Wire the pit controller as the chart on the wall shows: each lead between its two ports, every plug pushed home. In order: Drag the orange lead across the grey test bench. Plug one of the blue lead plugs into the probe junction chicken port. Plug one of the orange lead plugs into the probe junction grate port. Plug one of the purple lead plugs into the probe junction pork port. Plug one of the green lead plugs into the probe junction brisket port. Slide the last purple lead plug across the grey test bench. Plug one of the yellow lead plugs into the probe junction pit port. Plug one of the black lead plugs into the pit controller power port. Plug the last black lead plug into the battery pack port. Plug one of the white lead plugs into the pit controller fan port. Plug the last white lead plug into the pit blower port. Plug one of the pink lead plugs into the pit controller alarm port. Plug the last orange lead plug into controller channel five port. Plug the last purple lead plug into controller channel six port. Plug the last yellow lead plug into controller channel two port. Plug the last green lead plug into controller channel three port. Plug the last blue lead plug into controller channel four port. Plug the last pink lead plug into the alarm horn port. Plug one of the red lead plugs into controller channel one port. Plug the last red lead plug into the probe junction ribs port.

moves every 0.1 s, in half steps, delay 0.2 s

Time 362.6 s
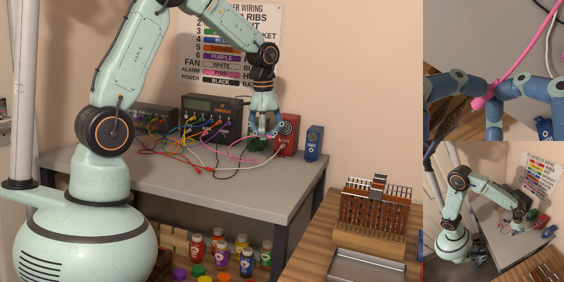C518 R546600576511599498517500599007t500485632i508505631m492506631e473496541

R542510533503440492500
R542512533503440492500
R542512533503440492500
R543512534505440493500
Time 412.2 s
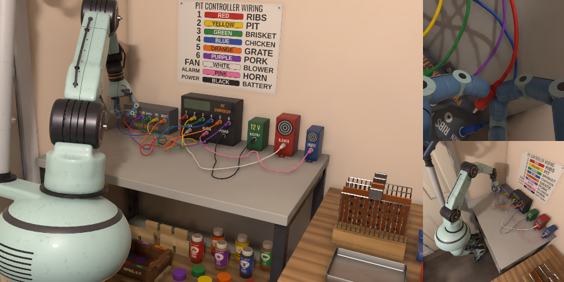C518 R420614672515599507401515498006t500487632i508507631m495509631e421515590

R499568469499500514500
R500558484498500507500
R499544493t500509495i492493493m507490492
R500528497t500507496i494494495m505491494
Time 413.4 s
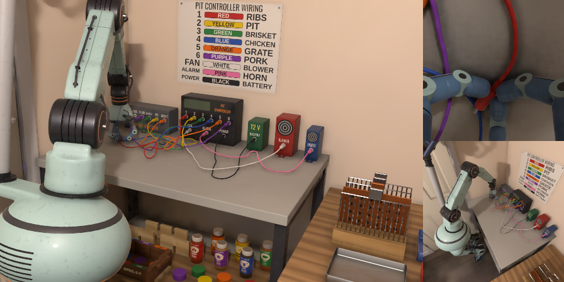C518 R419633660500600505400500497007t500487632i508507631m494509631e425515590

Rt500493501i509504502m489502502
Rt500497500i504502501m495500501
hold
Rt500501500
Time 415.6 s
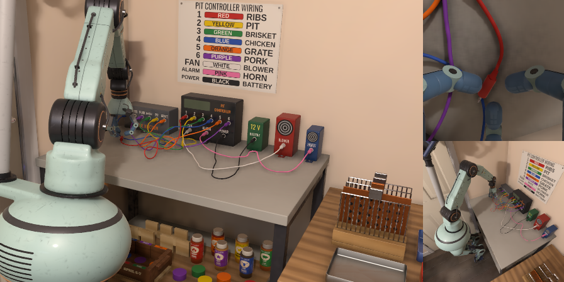C518 R419628660500600507400500497027t500479633i519510633m481511633e425512587

R498518501514496501500i500501500
R500520500508496501500
R500518500
R500512500
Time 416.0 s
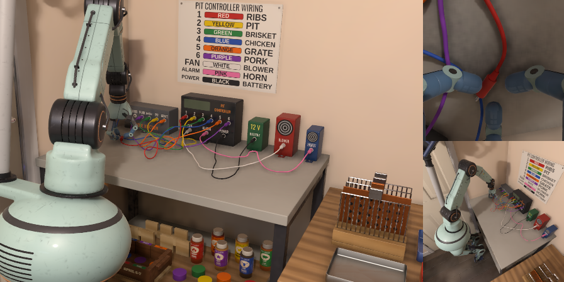C518 R418630661498598519400500492027t500479633i519510633m481511633e425511586

R500508500
Ri500500501
hold
Ri501500502
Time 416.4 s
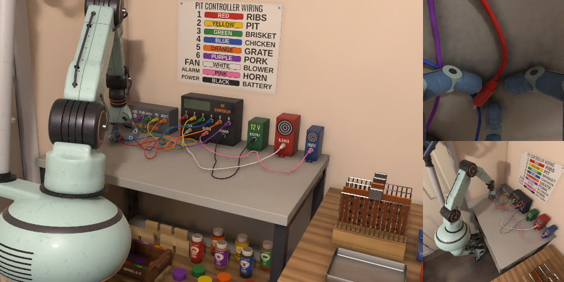C518 R418633661498598520400500491026t500479633i518511631m481511633e425512586

Rt500505500i498498502m504497500
Ri497498502
Rt500505500i497498501m504497500
Rt500504500i497498501m505498500
Rt500504500i497498501m505498500
Rt500498500i497498501m505497500
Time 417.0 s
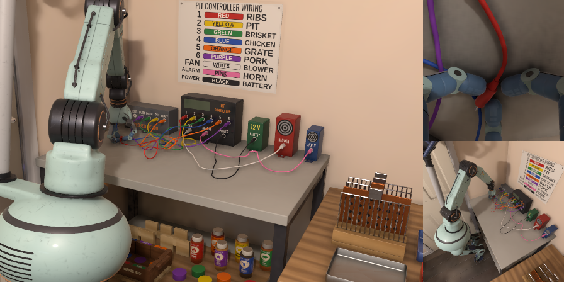C518 R418633661498598520400500491018t500483633i514508632m484509633e425512586

Ri497498501m501499499
Ri496498501
Rt500504498i499499499m504497497
Rt500509496i495496495m509494494
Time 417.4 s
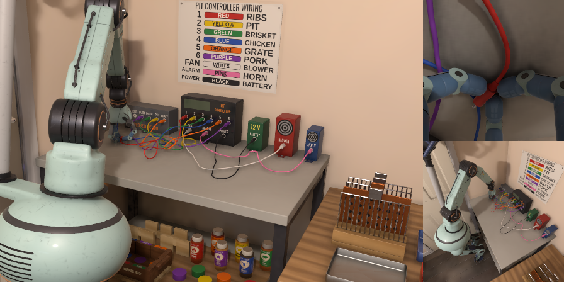C518 R418633661498598520400500491012t500483633i510506632m489507633e425512587

Rt500512493i490494491m514492490
Rt500512493i489493491m513491489
Rt500510495i492494494m509491492
Rt500508496i494495495m506492494
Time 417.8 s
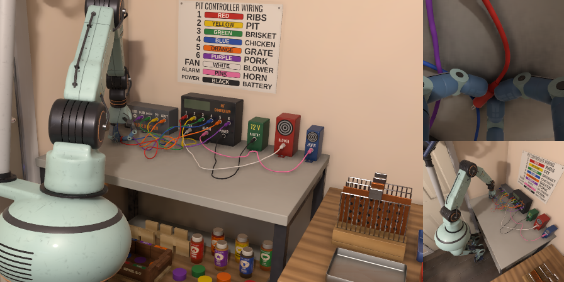C518 R418633661498598520400500491007t500485632i507506630m493508631e425512587

hold
hold
R501494486
R503486473
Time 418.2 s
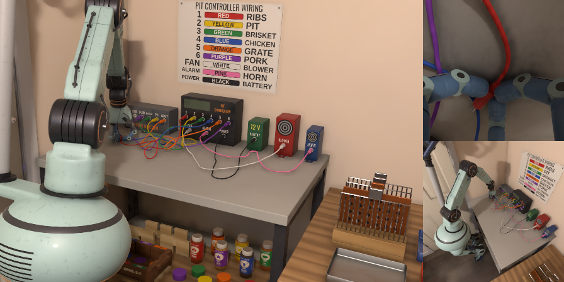C518 R418634661498598520400500491006t500486632i507506630m494508631e425512587

R505476472
R503474476
R500482487500500500500
hold
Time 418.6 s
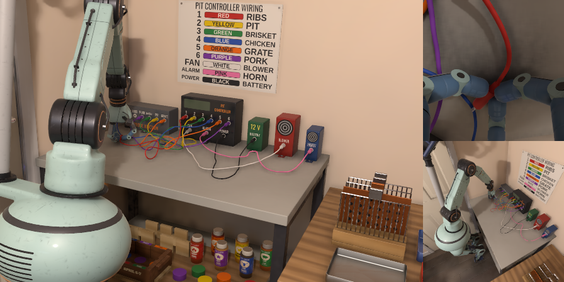C518 R419631657498598521400500491006t500486632i507506630m494508631e426508583

hold
hold
R500476500
R500450500
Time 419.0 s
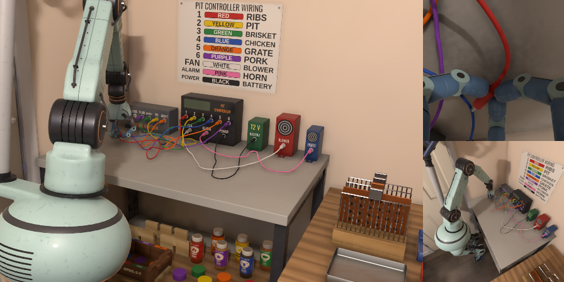C518 R419628655498598521400500491006t500486632i507506630m494508631e426506581

R501424502
R501406507500502500500
R500396516497504497500i493494494m507492493
R501406528493506492500t500510495i492493493m508491492
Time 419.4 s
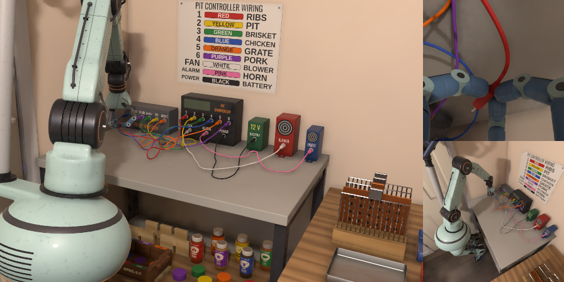C518 R419615655498598521400500491006t500486632i507506630m494508631e426502575

R504438560490506488500t500511494i491493492m510490491
R506478587488506484500i490492491m510490490
R509520596487508482500
R510550592487506482500
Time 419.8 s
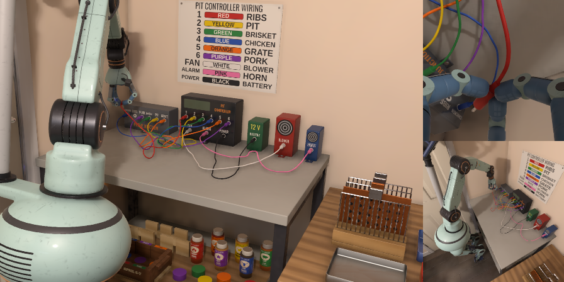C518 R420598664506599516400506495006t500486632i507506631m494508631e425501573

R510572582488504484500
R511580567490504485500
R509572547
R508556530499500496500
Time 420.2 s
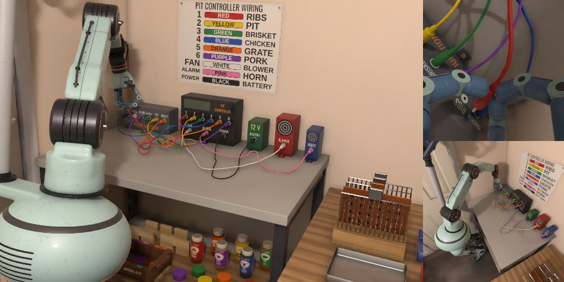C518 R423609683518598505402519498006t500486632i507506631m494508631e420520595

R506530513t500509495i492493493m508490492
R503512503502500499500t500508496i493494494m507491493
Rt500507496m506492494
R499500498503500500500
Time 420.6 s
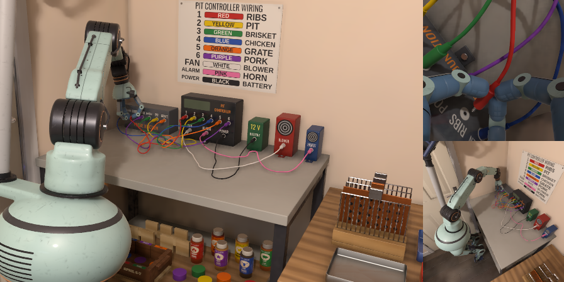C518 R424619689522598503402522498006t500486632i507506631m494508632e419534604

hold
hold
R501500502
R504498505497498500500
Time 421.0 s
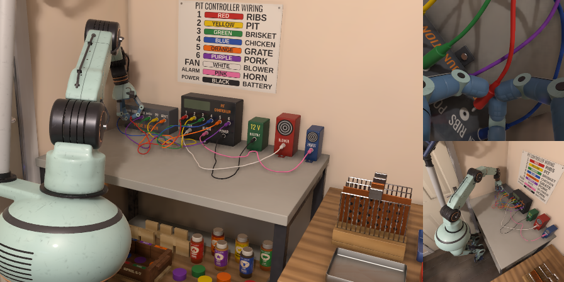C518 R424619688522598504402522499006t500486632i507506631m494508632e419533603

R507498508493496501500
R506500510493494501500
R506502510496494501500
R504500510
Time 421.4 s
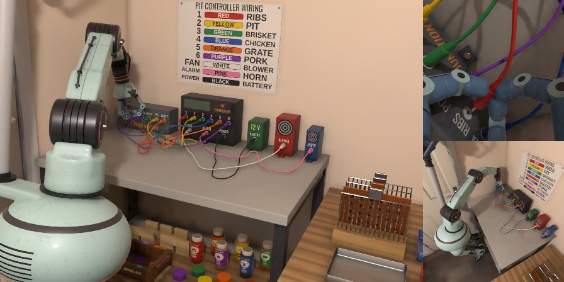C518 R425619690521598501402521496006t500486632i507506631m494508632e419535605

R504500507
R502500506499500498500
R502500506
hold
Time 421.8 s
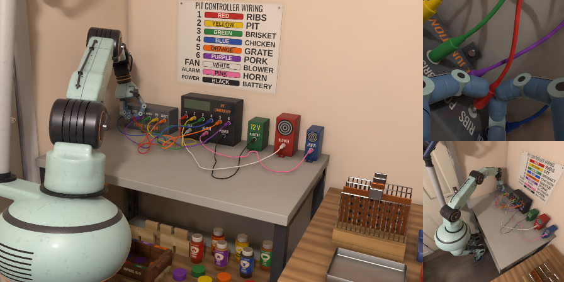C518 R426619691521598500402521494006t500486632i507506631m494508632e420539606

Rt500508495i492494493m506491492
Rt500509495i490493492m508490491
Rt500510494i489492491m509489490
Ri489492490
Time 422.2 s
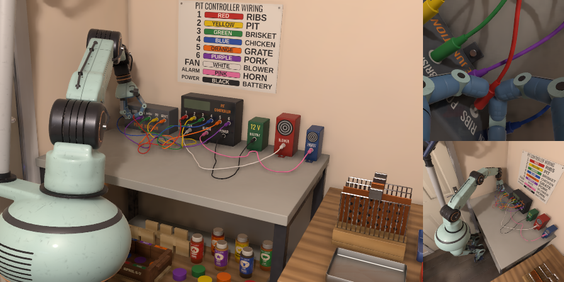C518 R426619691521598500403521493006t500486632i507506631m495508632e419540607

R500500503503500500500
R497500503506502500500
R495500504513504502500
R491500505524504503500
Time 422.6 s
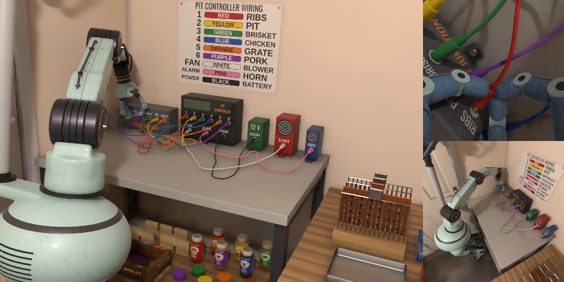C518 R426619692521598501403521494006t500486632i507506631m495508632e420540607

R487500506532506504500
R484498509535506504500
R482498510535506504500
R482498513532506504500t500513492i489492491m510490490
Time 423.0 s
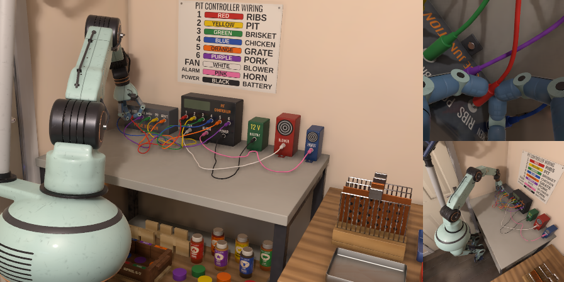C518 R424619692520596518402520502006t500485633i507506631m495507632e420530601

R486496515525504502500
R490496516517500501500
R496496517t500516489i490492491
R500494518
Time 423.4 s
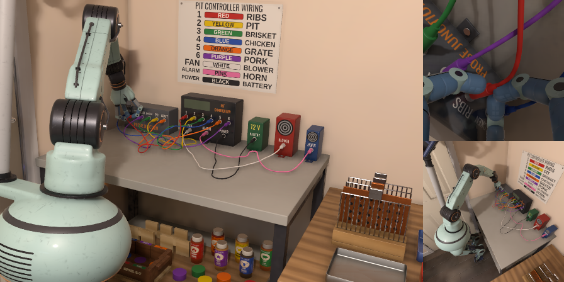C518 R422619694520591536402517510006t500483635i506505631m494506631e420522596

R504496520503498500500
R507496523
R506496522
R505496522
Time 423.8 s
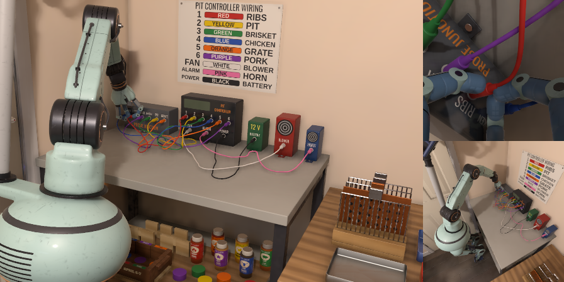C518 R423620696519591537402516511006t500483635i506505631m494506631e420522596

R505496522
R505496522
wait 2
R502496514i489491492m510491491
R501496507t500510493i495495496m503495495
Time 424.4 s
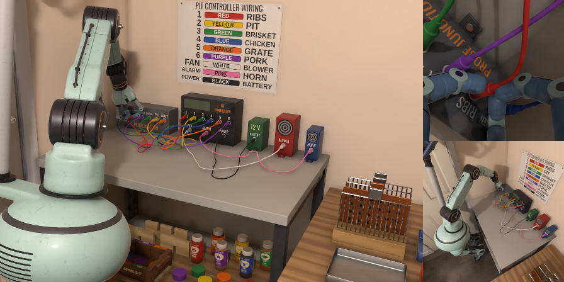C518 R423619696519591537402516511007t500483635i507506630m495507631e420523597

R500496503t500501496i505501500m493501500
R497496497t500496498i511504502m487504502
R495498494t500495498i513504503m488504502
R495500491t500496499i513504503
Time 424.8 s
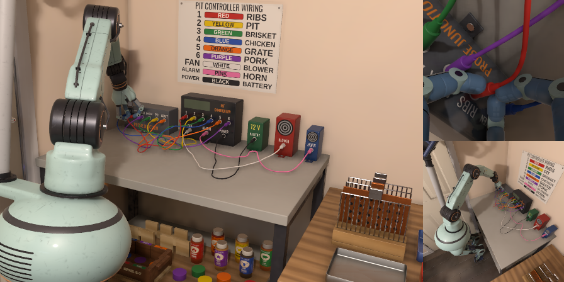C518 R423619696519590538402516510010t500482634i508507630m492507631e420522596

R498500494t500498499i505502501
Ri501500500
Ri498499500
hold
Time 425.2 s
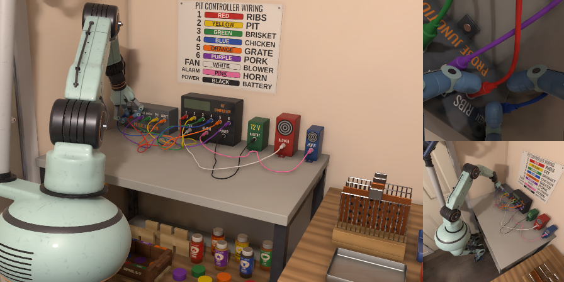C518 R422619695519590539402516510028t500478632i520511633m482511633e420521595

R500496497t500495501i504503500m494503500
R503476482t500492501i507505500m492504500
R509454461t500493500
R522446436
R536452419
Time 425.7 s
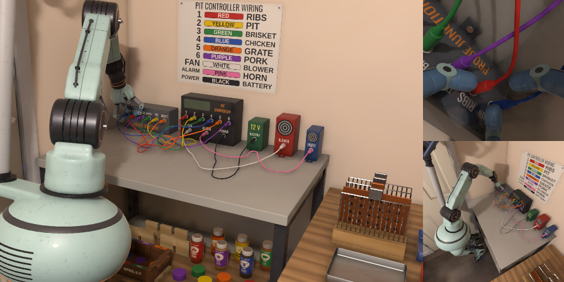C518 R422616692519590539402516510038t500472633i523514633m477514633e420519593

R545462411
R551472409
R553478409496502501500
R553482409494504502500
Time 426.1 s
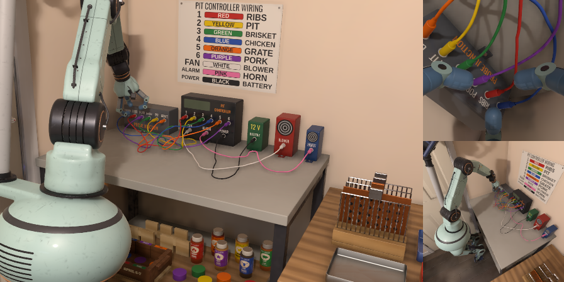C518 R431606674519590539402516510044t500470632i526515633m474515633e424505579

R555484410491508502500
R558488411488510505500
R559490409485510507500
R559492412485512507500
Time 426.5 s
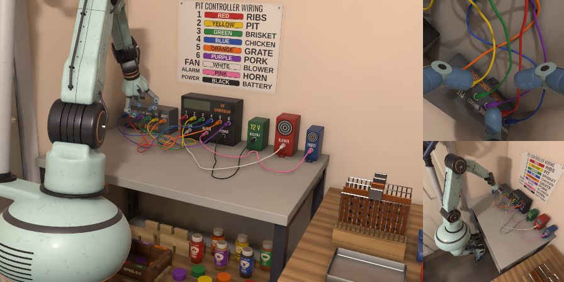C518 R443602654518592535402515513044t500470632i526515633m474515633e429495563

R560492411485514507500
R560494411485512507500
R562496412485512507500
R560496414485514507500
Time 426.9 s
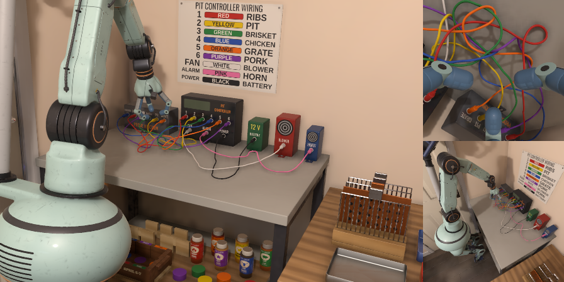C518 R456601634515596524403510520044t500470632i526515633m474515633e431491551

R562496412487514509500
R562498412487514509500
R563500411485514510500
R563500411487514509500
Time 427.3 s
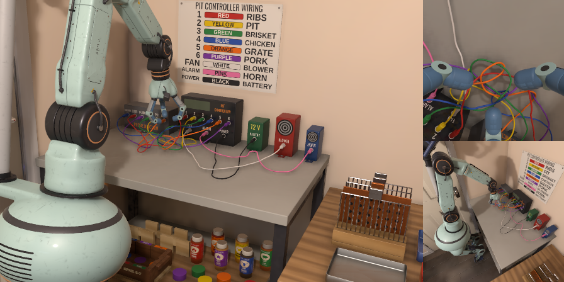C518 R468600614511598514404506528044t500470632i526515633m474515633e431488543

R563500411488512510500
R563502411488512510500
R563502414490510506500
R560502416493508504500
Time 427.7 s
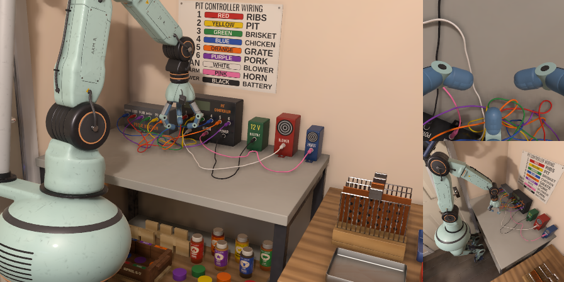C518 R482600594503600505407501537044t500470632i526515633m474515633e431488540

R552502426494506502500
R543502442
R524502469
R508502491
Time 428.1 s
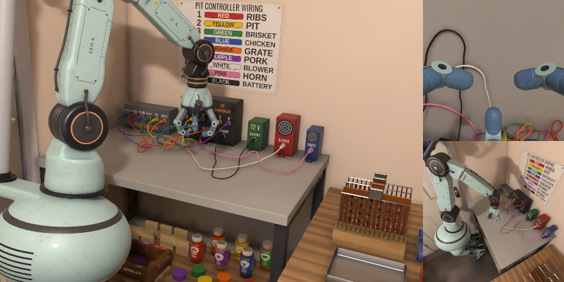C518 R494600577500600501409499542044t500470632i526515633m474515633e433488540

R502500499
hold
hold
hold
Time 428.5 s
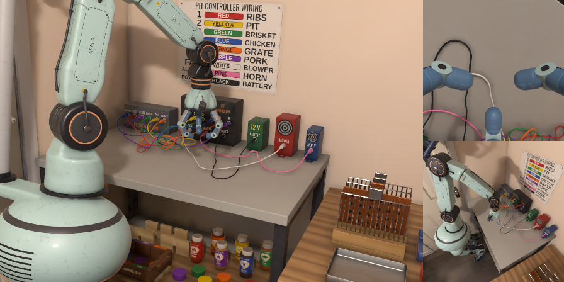C518 R496601575500600500409500542044t500470632i526515633m474515633e434488540

hold
hold
hold
hold
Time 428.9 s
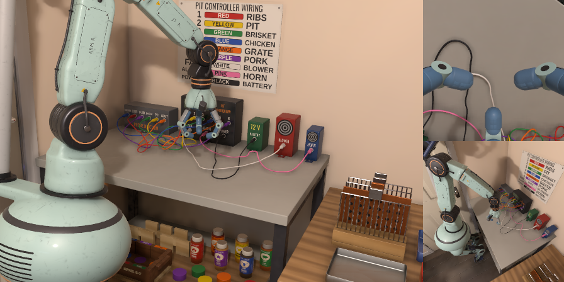C518 R496600575500600500409500542044t500470632i526515633m474515633e434488540

hold
hold
hold
hold
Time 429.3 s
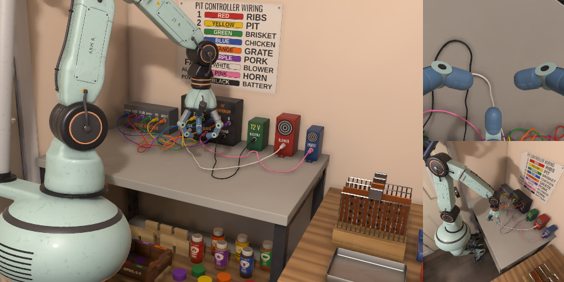C518 R496601575500600500409500542044t500470632i526515633m474515633e434488540

done
